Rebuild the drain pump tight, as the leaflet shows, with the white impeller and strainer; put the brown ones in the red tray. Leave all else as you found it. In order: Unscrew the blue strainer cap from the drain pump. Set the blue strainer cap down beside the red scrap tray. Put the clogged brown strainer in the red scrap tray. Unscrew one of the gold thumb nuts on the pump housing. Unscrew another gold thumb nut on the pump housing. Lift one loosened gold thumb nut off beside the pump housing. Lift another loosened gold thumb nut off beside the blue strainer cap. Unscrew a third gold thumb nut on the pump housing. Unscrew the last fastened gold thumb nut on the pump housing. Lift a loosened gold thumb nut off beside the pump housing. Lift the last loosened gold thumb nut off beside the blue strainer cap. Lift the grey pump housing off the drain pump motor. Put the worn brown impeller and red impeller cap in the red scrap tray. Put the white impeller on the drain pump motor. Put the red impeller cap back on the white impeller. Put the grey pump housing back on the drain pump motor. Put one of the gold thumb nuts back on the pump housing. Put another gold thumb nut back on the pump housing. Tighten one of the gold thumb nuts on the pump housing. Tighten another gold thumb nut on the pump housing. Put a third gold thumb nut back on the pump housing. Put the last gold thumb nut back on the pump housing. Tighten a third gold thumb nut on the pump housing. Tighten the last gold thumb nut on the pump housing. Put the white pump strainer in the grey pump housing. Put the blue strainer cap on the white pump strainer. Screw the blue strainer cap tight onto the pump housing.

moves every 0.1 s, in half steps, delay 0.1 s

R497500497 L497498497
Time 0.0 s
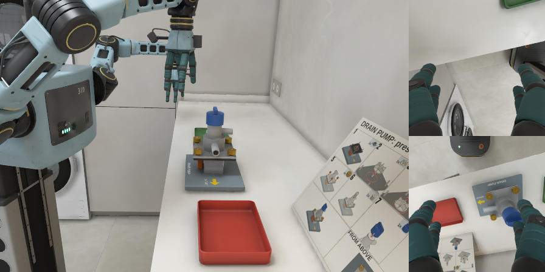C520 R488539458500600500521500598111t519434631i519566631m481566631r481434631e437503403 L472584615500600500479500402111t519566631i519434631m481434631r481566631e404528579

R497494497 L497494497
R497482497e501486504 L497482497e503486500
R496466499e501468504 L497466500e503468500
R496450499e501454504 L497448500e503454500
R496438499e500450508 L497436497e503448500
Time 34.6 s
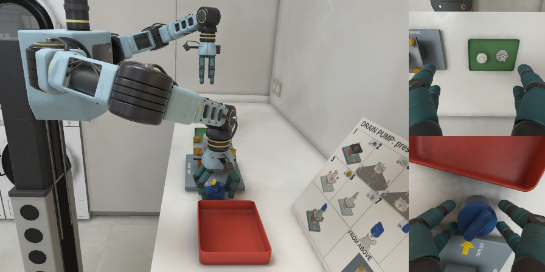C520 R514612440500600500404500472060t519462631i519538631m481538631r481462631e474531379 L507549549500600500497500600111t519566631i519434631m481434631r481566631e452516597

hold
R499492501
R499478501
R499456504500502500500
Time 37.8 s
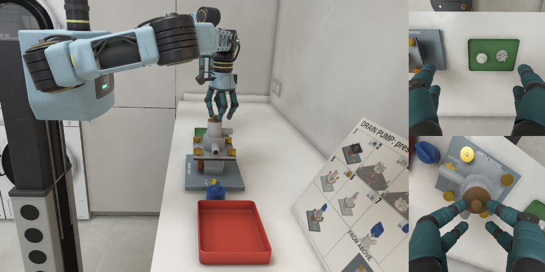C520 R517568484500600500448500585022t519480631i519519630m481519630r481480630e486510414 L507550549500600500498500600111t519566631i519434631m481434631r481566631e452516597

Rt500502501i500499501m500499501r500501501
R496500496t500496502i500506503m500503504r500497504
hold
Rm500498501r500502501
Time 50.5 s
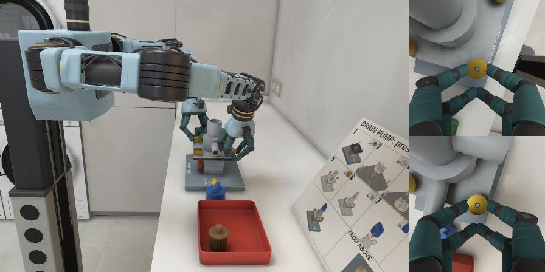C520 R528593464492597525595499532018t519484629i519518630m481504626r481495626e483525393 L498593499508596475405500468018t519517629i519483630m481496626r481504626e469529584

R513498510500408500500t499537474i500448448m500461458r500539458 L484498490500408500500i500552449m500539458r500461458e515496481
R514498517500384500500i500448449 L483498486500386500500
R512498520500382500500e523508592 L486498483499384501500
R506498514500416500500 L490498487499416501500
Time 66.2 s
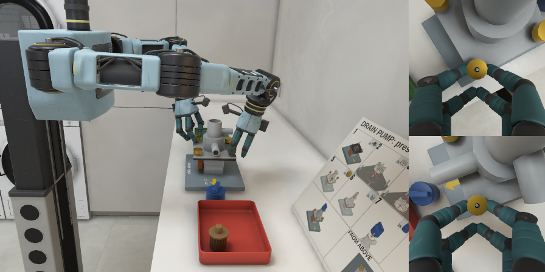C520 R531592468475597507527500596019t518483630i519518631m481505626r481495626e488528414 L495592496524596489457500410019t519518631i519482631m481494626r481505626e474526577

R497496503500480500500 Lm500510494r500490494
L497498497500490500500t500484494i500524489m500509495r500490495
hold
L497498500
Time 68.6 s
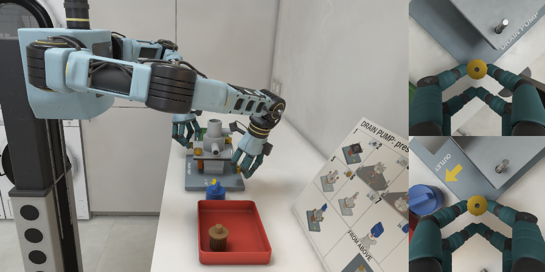C520 R534605454480596517567500575019t518483630i519518631m481505626r481495626e485533401 L492605509518597482431500428019t519518631i519482631m481494626r481505626e462531590

R496522499 L497528500
R497508500
hold
R499498499501502499500
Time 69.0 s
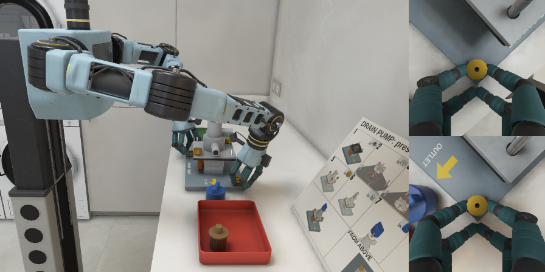C520 R534611454481597518569500573019t518483630i519518631m481505626r481495626e485536401 L492611509519597482431500428019t519518631i519482631m481494626r481505626e463535589

hold
hold
R496498499t500516494i500472486m500484491r500516491 Lt500488496i500518493m500507497r500493497
R496500499500498500500t500506498i500490496m500494497r500506497 L499500499501500499500t500496499i500506498m500502499r500498499
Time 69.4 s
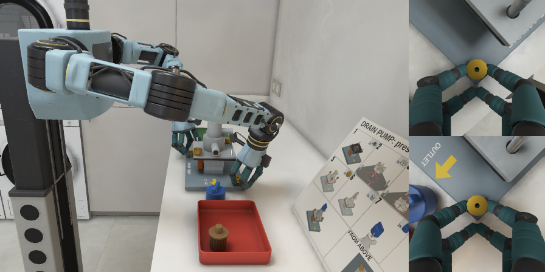C520 R534611454481597518569500572019t518483630i519518631m481505626r481495626e485536401 L492611509519597482431500427020t519518631i519482631m481494626r481505627e463535589

Rt500499500i500501500m500501500r500499500 Lt500501500i500499500m500499500r500501500
R497498500t500497500i500503500m500503500r500497500 Lt500503500i500497500m500497500r500503500
Rt500495500i500505500m500505500r500495500 Lt500505500i500496500m500495500r500505500
R497496500t500492500i500507500m500513502r500487502 L497498500t500508500i500492500m500488503r500514503
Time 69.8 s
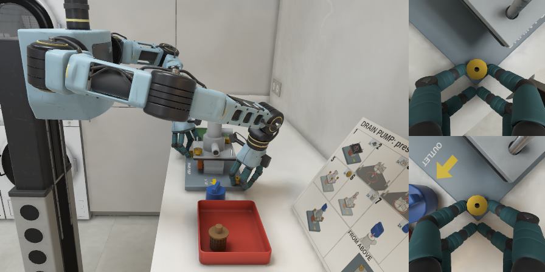C520 R534611454481597518569500573025t518480630i519521631m481508627r481492627e485536401 L492611509519597482431500427025t519520631i519479631m481491627r481507627e463535589

R497484500499502499500i500505500m500515503r500485503 L500486500500502500500t500509500i500492500m500486504r500515504
R493466499499508499500t500497500m500513503r500487503 L503468500500506500500t500506500i500495500m500488503r500513503
R483434500500520500500t500500501m500509503r500491503 L511440497500520500500t499500500i500499500m500492502r500509502
R473404502500536500500 L521418495500538500500t500497500i500501500m500495501
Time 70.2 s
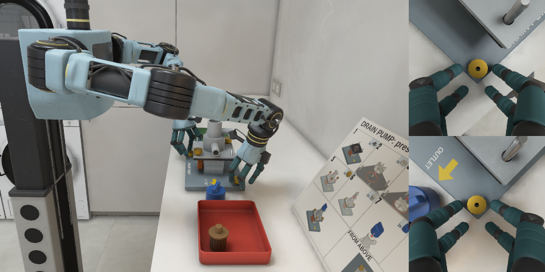C520 R534606454483597518572500569036t518474631i519526631m481523630r481477630e484533398 L493607509518597481428500431040t519529631i519472631m481477630r481523630e463533590

R458386504500558500500e476438438 L539410494500564500500i500502500e499474504
R445384505500576500500e466434431 L556414490501588501500e517460488
R432406510501594501500m500501500r500499500e459442430 L570430487501606501500r500501500e532466473
R424432513501608501500e456454436 L579440482500616500500e547472451
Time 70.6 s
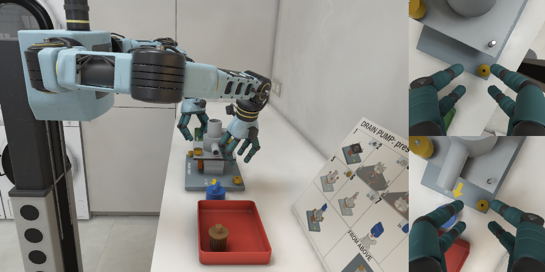C520 R527589455491597523591499541036t518474631i519526631m481525631r481475631e480525389 L500593508509597477407500463036t519526631i519474631m481475631r481525631e463528590

R415462519501620501500e459462447 L584450476499622501500
R410484524501626501500e470466465 L583456472499624501500
R409496531504628501500e484470488 L581456467499626499500
R410502536504628501500e500470508 L579458465499624499500
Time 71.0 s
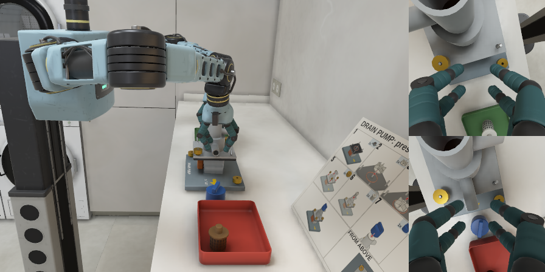C520 R513582458509597523595498470036t518474631i519527631m481526631r481474631e473517379 L515584504490597477407499536035t519526631i519474631m481475631r481526631e472524580

R416506538503624500500 L573464462499618499500
R424508538501616501500 L564474465499610499500
R441510532501594501500 L548496471500586497500
R459508525503568500500 L532520481500562497500
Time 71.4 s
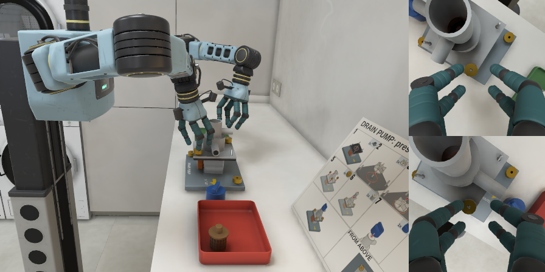C520 R499583464523597512550499414036t518474631i519527631m481526631r481474631e475512383 L527578498476596487452500588035t519526631i519474631m481475631r481526631e483524559

R476504513500538500500 L515532490503534497500
R487500507500518500500 L506534497
L500522500
L499510501500500497500
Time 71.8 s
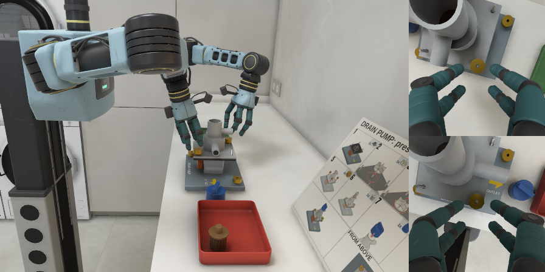C520 R496584467525596507529499404036t518474631i519527631m481526631r481474631e479512389 L531583496474596493471499596035t519526631i519474631m481475631r481526631e485526549

R497500500
hold
L496500501500500500500
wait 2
R499500501
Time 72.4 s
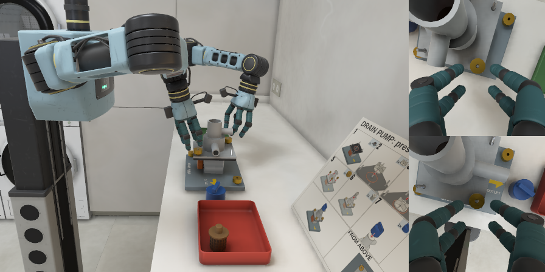C520 R495584467525597507528499404036t518474631i519527631m481526631r481474631e479512389 L531584496475597493472500596035t519526631i519474631m481475631r481526631e485527549

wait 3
R499506501 L497508503
R499516501501500501500e503506503 L497516503
R499530501e504508501 L497530503
R499538499e506518503 L499538504
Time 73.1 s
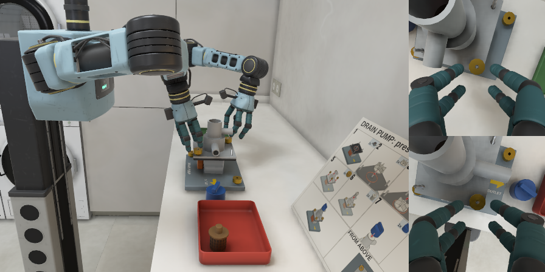C520 R496586467525597507529500404036t518474631i519527631m481526631r481474631e479512390 L531586496475597493471500596035t519526631i519474631m481475631r481526631e485528549

R499536499e506528497 L497538503
R499528499e506532500 L499530501
R497516500 L497516500
hold
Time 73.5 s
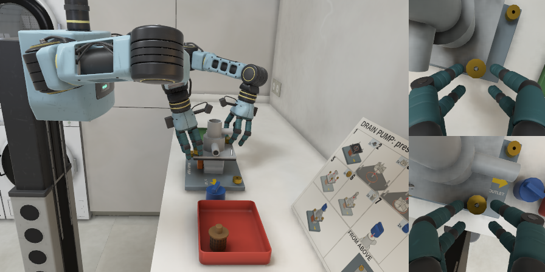C520 R496592467524597507528500404036t518474631i519527631m481526631r481474631e480516390 L531593497475597493472500596035t519526631i519474631m481475631r481526631e485531549

hold
R497500500
hold
Rt500507500i500495500m500494500r500506500 Lt500494500i500506500m500506500r500494500
Rt500504500i500496500m500497500r500503500 Lt500495499i500507499m500506499r500494499
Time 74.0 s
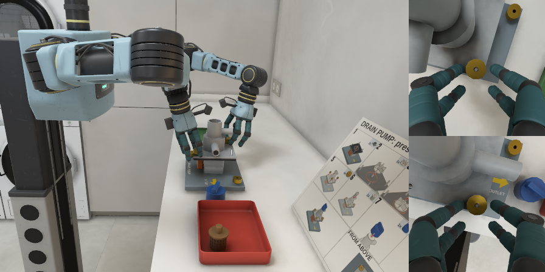C520 R496593467525597508529500404034t518475631i519526631m481525631r481475631e480517390 L531593497475597493471500596033t519525631i519475631m481475631r481525631e485531549

Rt500513496i500481495m500481494r500519494 L497500500499500499500t500481494i500529489m500528489r500472489
Rt500505500i500496500m500496500r500504500 Lt500495500i500505500m500505500r500495500
Rt500500501i500500501m500497501r500503501 Lt500503502i500498501m500501502r500499502
R499498501500498500500t500504499i500494499m500498500r500502500 L497498503500498500500t500490497i500518494m500507498r500493498
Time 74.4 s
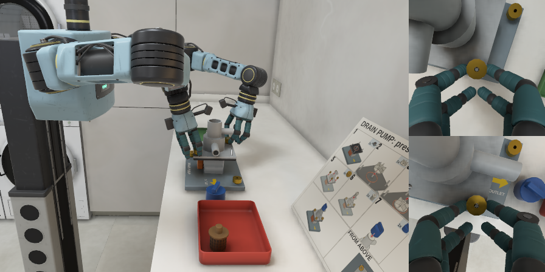C520 R496593467525597508529500404023t518481631i519520630m481515629r481485629e480517390 L531593497476597492471500596022t519519631i519480631m481490628r481510628e485531549

Rt500522489i500467483m500471484r500529484 Lt500473485i500542473m500533477r500467477
Rt500535477i500451461m500454462r500546462 Lt500462473i500553451m500546454r500454454
R497498500500498500500t500538473i500449452m500458458r500542458 L496498501500498500500t500465477i500550456m500536465r500463465
R499498499500488500500t500537475i500449454m500463464r500538464 L497498503500490500500i500550457m500536467r500464467
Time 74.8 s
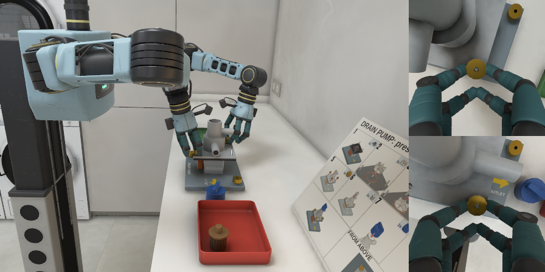C520 R496593467524597508530500404018t518483630i519518630m481505626r481495626e480517390 L531593497475597492470500595018t519516629i519482631m481496626r481505626e485531549

R500498494500474500500t501536476m500463465r500537465 L496498504500474500500t499466479i500550458r500465468
R503498489501440499500i500449455m500464466 L492498511500440500500t499467479m500535468e494494538
R507498484501408499500t500535477i500450456r500536466 L488498516500408500500t500467480i500549459m500535469r500465469e487492562
R514498483501386499500 L485498516500386500500e479494577
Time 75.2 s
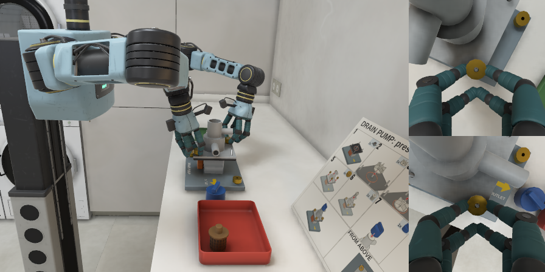C520 R496593466522597513551500414018t520483629i519518630m481505626r481496626e479517387 L530593498478597487450501586018t517516629i519482631m481496626r481505626e484531553

R515498484501384499500t498535478i500451458m500465468r500535468 L480498515499382501500t502468481i500549460m500534470r500466470e475494578
R513498490501416499500 L486498509499416501500
Rt500534478 L492498503499456501500
Rt501534479
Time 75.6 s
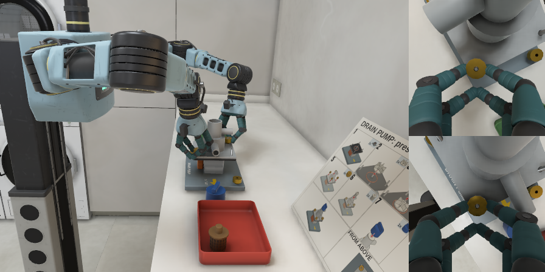C520 R498593464511597523591500458018t518484629i519518630m481505626r481496626e474519380 L528593500490597476410501543018t519516629i519482631m481496626r481505626e480529566

hold
hold
R499498499500500500500t500527485i500459472m500472478r500528478 Lt499475488i500541474m500527480r500473480
Rt500510496i500484493m500489494r500511494 Lt500491497i500516494m500510495r500490495
Rt500499500i500501500m500501500r500499500 Lt500501500i500499500m500499500r500501500
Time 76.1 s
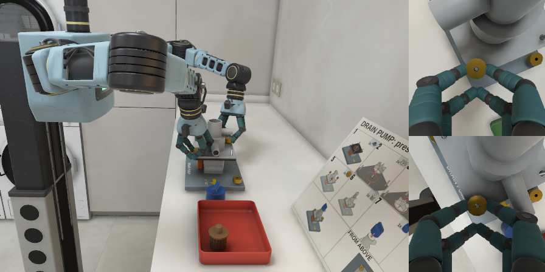C520 R498593464510597524592500460018t519483629i519518630m481505626r481495626e474519379 L528593500490597476408501539018t519517629i519482631m481496626r481505626e480529567

Rt500498500i500503500m500503500r500497500 Lt501503500i500497500m500497500r500503500
hold
hold
Li500500499
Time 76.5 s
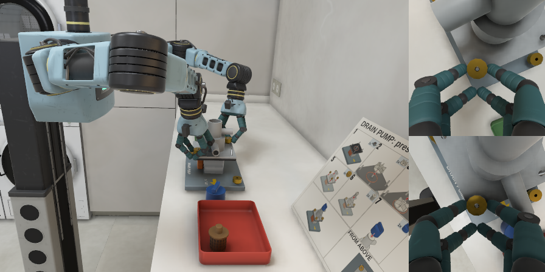C520 R499593464510597524592500460025t519480630i519521630m481508626r481492626e474519379 L528593500490597476408501540025t520521630i519479631m481492626r481508626e480529567

R497500494i500499500 Lt500499499i500501500
R491500489500504500500
R481498485500528500500 L500498506
R471498486500556500500i500499500 L503498511500504500500t499499500
R469500498500576500500t499501500 L513498515500522500500
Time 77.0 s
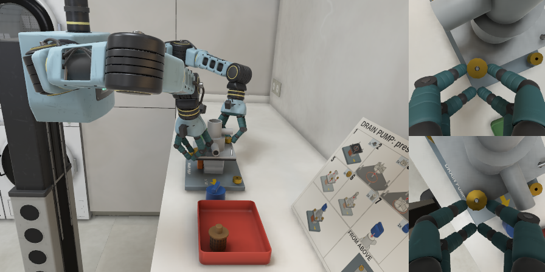C520 R497593462512597523588500452024t519480630i519520630m481508626r481492626e473519378 L528593500490597476408500540024t520520629i519480631m481492626r481508626e480529567

R472500512500578500500i500500501m500507502r500493502e520494528 L521500515500542500500t499498500
R476500522500556500500t500499501m500510504r500490504 L528500505500538500500
R484498529t500498501i500501500m500511504r500489504 L524500490i500499500m500493502r500507502
R511498538500510500500i500501500m500508503r500492503 L496500463t500501501m500490503r500510503
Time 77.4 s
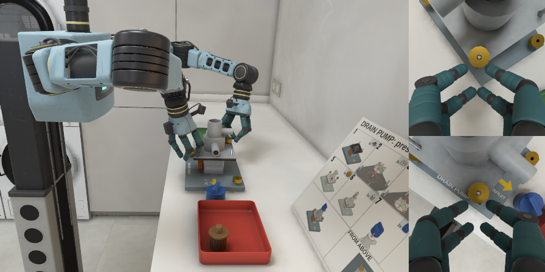C520 R493593463520597516561500421024t518480630i519520631m481514628r481486628e475518381 L532593502485596478418500557022t519519629i519480631m481492626r481508626e481530564

R539498540m500505502r500495502 L467498448t500502502m500489504r500511504
R553498517 L446498464t501501501
R544500484i500491499 L449500495
R505500455i500492498 L481500537t501495499
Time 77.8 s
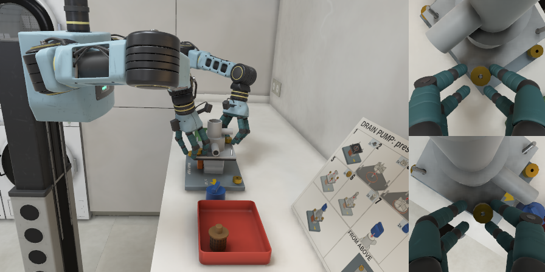C520 R499593468521597515559500420029t518479631i519525632m481520631r481480631e479518387 L527593496485597479419500558028t519523631i519479631m481481630r481519630e482530561

R464498451i500498499m500501500r500499500e468496455 L515498553t500499500m500498500
R442500480 L540498536r500501500e505496489
R451498514t499508499 L542498499i500507499m500499500
R494500541 L515498459
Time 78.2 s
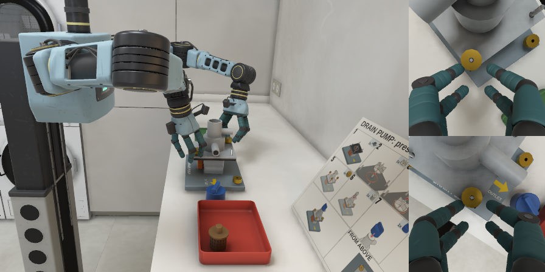C520 R494593463521596516560500420028t519477631i519521631m481521631r481479631e475518381 L530593503485596478418500558028t519521631i519476631m481480630r481520631e481530565

R535498547t500501500e533496552 L481498442i500502500r500501500
R553500520i500499500e516496521 L454500467m500499501
R542500485i500493499 L450500499
R502500455i500494500 L478500540t500494499
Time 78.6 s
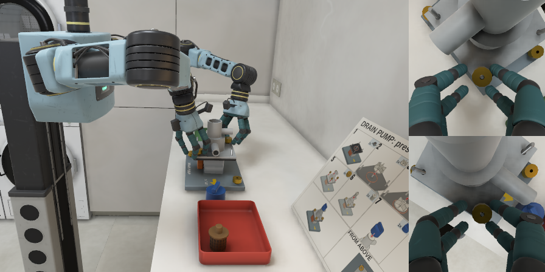C520 R499593468521597515560500420029t518479631i519524631m481521631r481479631e479518387 L528593496485597479419500558028t519523631i519479631m481479631r481521631e482529561

R461498451i500498500 L514498555t500499500i500499500
R442498480 L540498536
R454500514 L544500501i500508498
R495500543t500505499 L515500459
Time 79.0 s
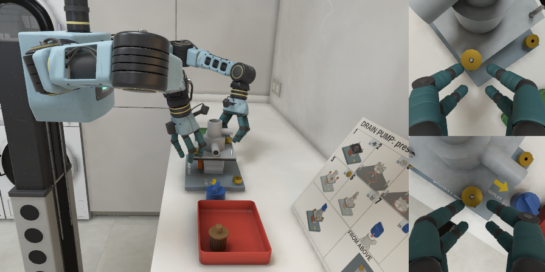C520 R494593463521596516560500420028t519477631i519521631m481521631r481479631e475519381 L530593503485596478418500558029t519521631i519476632m481478631r481521631e481529565

R536500549t500501500e532496553 L482500444i500502500
R553498520 L454500467
R542498485t500499500i500493499 L450500499t501493499
R502498455 L479498539t500494499
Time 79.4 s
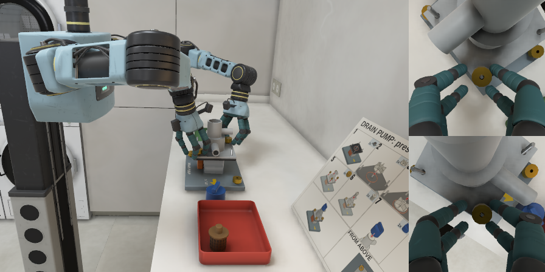C520 R499593468521597515560500420029t519479631i519524632m481521631r481479631e479518387 L528593496485597479419500558028t519524632i519479631m481478631r481521631e482530561

R461498451 L514496555t500499500
R442500480 L540498536
R452500515t499508499 L544500501t500501500i500508498
R494500541 L515500459
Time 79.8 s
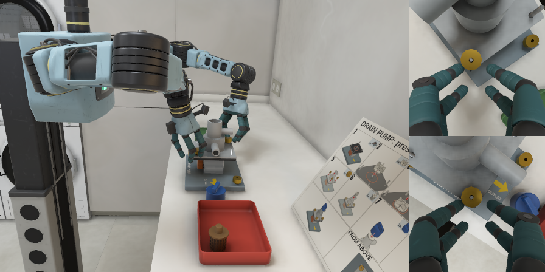C520 R494593463521596516560500420029t519476631i519521631m481521631r481479631e474519381 L530593503485596478418500558029t519521631i519476632m481478631r481521631e481530566

R535500547t500501500e532496553 L481500442i500502500
R553498520i500499500 L456498465
R541498487i500493499 L450500499i500499500
R501498456 L479498539t500494499e487490540
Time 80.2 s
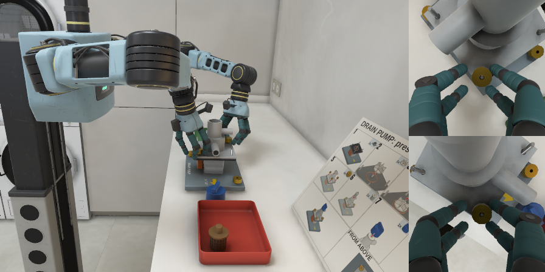C520 R499593468521597515560500420029t519479631i519524632m481521631r481479631e479518387 L528593496485597479419500558028t519524632i519479631m481478631r481521631e482530561

R461498451i500498499e467500448 L514498555t500499500
R442500480e485498480 L540498536
R454500514t499507498e509494511 L544498501t500501500i500508499
R495500543t499505499 L516500460
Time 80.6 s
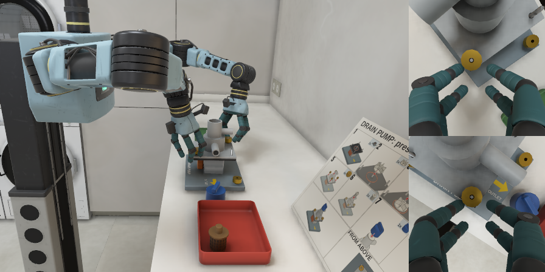C520 R494592463521596516560500420028t519477632i519521631m481521631r481479631e474518381 L530593503485596478418500558029t519521631i519476631m481478631r481521631e481529565

R535500547t500501499 L482500444i500502500
R553498520t500500501i500499500 L456500465
R541500487t500499500i500493499 L450498499t501494499
R501498456 L479498539t501494499
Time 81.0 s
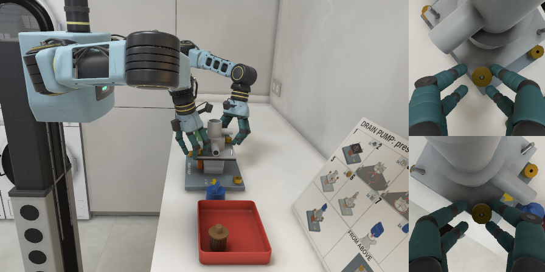C520 R499593468521597515560500420029t518479631i519524631m481521631r481479631e479518387 L528593496485597479419500558028t518524632i519479631m481478631r481521631e482529561

R461498451i500498500 L514496555t500498500
R442498480e484496476 L540498536
R454500514t500507499e509494517 L544500501t500501500i500508498
R495500543t500505499 L516500460t500501500
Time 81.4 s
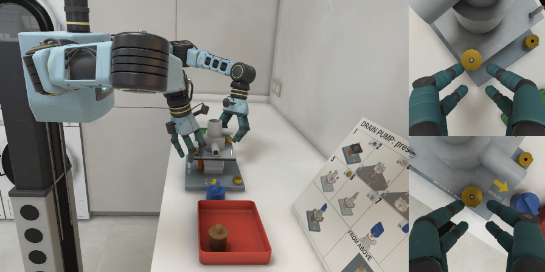C520 R494592463521596516560500420028t518477631i519521631m481521631r481479631e474519380 L530593503485596478418500558028t519521631i519476632m481478631r481521631e481529566

R536500549t500501500 L481500442i500502500
R553498520i500499500 L453498466
R541500487i500493499 L449500498t500493499i500499500
R501498456i500495499 L479498539t500495499
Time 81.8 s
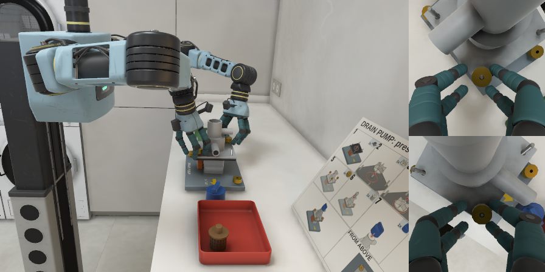C520 R499593468521597515560500420029t519479631i519524632m481521631r481479631e479518387 L527593496485597479419500558028t519524632i519479631m481478631r481521631e482530561

R461498448 L514498558t500499500
R449498470i500499500 L531498543
R462500494t499507499e496494496 L530498518i500508499
R480500506t500506499 L520498497i500507499
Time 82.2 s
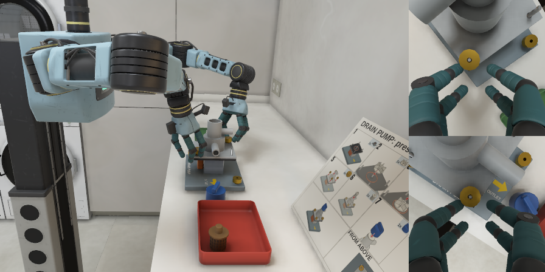C520 R495592462521596516560500420029t519476631i519521631m481521631r481479631e474519380 L529593503485596478418500558030t518521631i519475632m481478631r481521631e480530566

Rt500502500i500501500 L510500496i500503500
Li500501500
Rt500499500 Li500499500
R496498501
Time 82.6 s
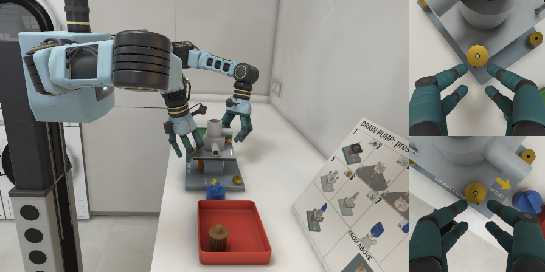C520 R493593462521597516560500420026t519479631i519522631m481521631r481479631e475518381 L531593503485596478418500558026t518521631i519479631m481478631r481521631e481530564

R494498503 L499498499
R490500510 L507498493
R490500521 L512500484
R513500535 L495500462
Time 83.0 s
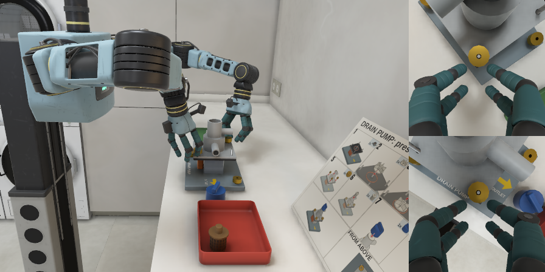C520 R492593464521597516560500420027t519478631i519522631m481521631r481479631e475518381 L532593502485596478418500558027t518521631i519478631m481478631r481521631e481530563

R542498540 L469500448e505494483
R553498517i500497499 L447498466
R542498485i500491499 L449498498t501493499
R502498455i500493499 L479498539t501495499
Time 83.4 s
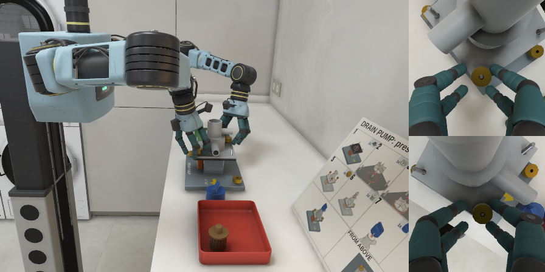C520 R499593468520597515560500420030t519478631i519525631m481521631r481479631e479519387 L527593496485597479419500558029t518524632i519478631m481478631r481521631e482530561

R462498450i500498500e468496455 L515498556
R443500481 L540498536t500500499
R454500514t499508499 L544498501t500501500i500508499
R495500543t500505499 L515498459i500505499
